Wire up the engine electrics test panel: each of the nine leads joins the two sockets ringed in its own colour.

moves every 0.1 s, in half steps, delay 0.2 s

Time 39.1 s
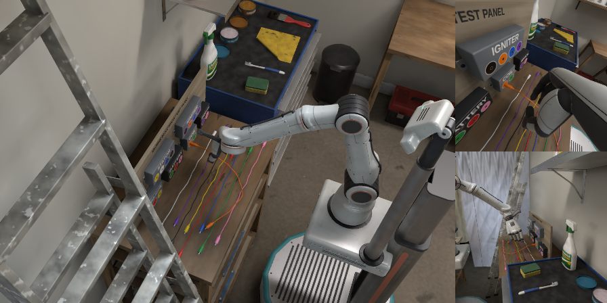C551 R508902563466594500521508598008t524546655i525588657m509561604r486557591l469556582e614785520

R518514390507454502500l501499501
R512524391504452501500l501499501
R507534395503452501500
R502544399500452500500
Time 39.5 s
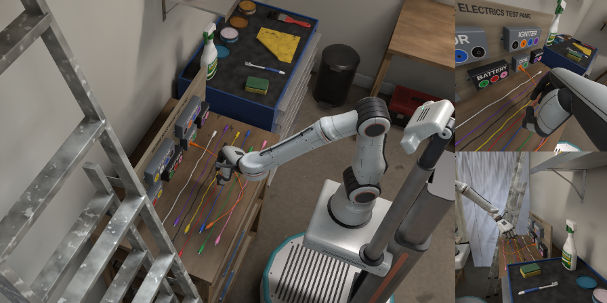C551 R512905538465593496486500599008t524546655i525588657m509561605r486557594l470555584e625783516

R502552405497454499500
R500552418497458497500
R500544433497466497500
R498532454497476499500
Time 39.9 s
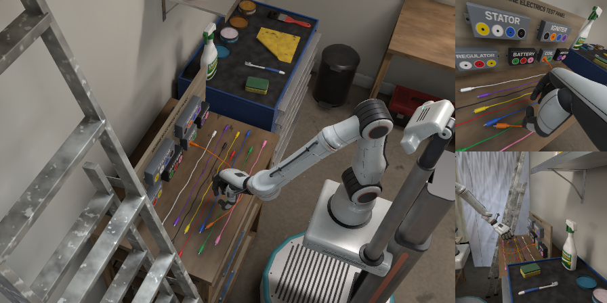C551 R513917516469594485452499588008t525546655i525588657m509561605r486557594l470555584e622783514

R499520471497484499500
R498508488498492501500
R499502498498496501500
hold
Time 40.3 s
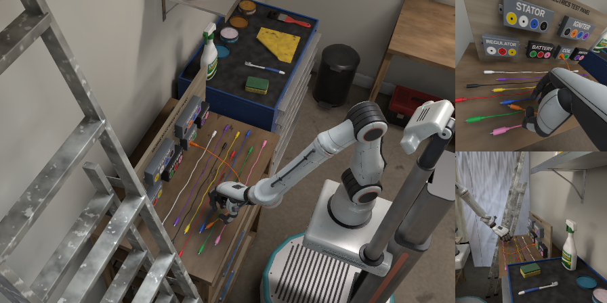C551 R513921510472594481443499582008t525546655i525588657m509561605r486557594l470555584e619784513

hold
hold
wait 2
R499498503
hold
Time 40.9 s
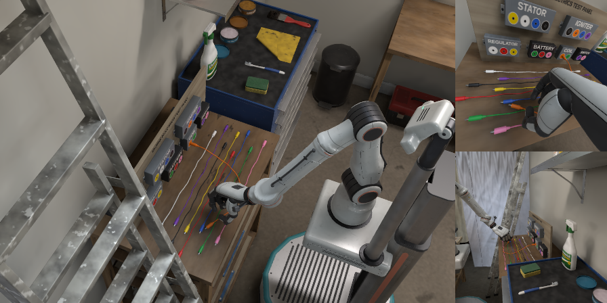C551 R512921510472594480443500582008t525546655i525588657m509561605r486557594l470555584e619784513

hold
hold
R491506490
R481514479
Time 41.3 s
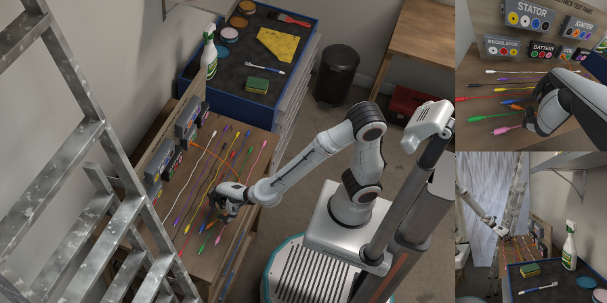C551 R512921510472594480443500582008t525546655i525588657m509561605r486557594l470555584e619784513

R472524471
R472528471
R483530480
R496524493
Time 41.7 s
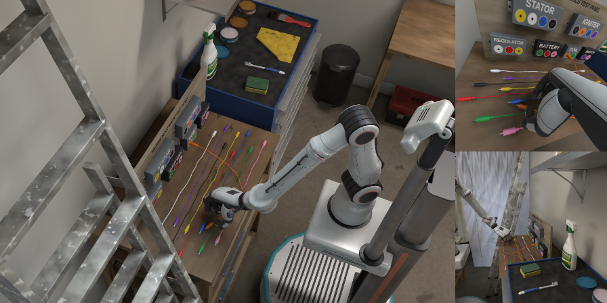C551 R507926504472594481443500582008t525546655i525588657m509561605r486557594l470555584e610787510

R499514503
R498504507
R496498508
R496498508
